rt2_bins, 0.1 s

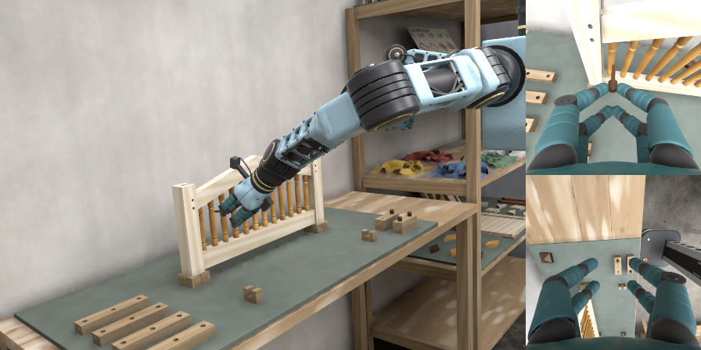R 531 -224 318, -2 0 -100, -100 0 2, 40, tips 18 -28 131, 19 28 131, -19 28 131, -19 -28 130. L 543 479 185, 76 5 -65, 14 -99 9, 8, tips 19 11 130, 19 -13 131, -19 -7 130, -19 4 130. Base. Camera -349 1189 485, 73 -66 -18, -68 -72 -8

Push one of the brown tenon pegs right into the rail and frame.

0 128 128 128 128 128 128 163 128 128 128 128 128 128 128 128 128 128 128 128 133 134 129 131 125 126 255 128 128 128 128 128 128 128 128 128 128 128 128 128 128 128
